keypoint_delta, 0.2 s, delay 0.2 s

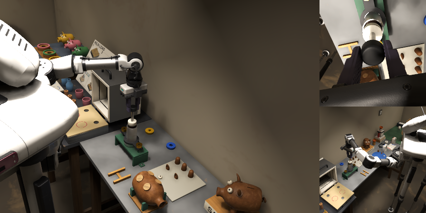R -58 750 1165, 0 100 0, 82 0 57, 33. Base. Camera 1012, 4 53 85, 100 -8 0

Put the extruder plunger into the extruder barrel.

R500506501528500517475500480 B500500500
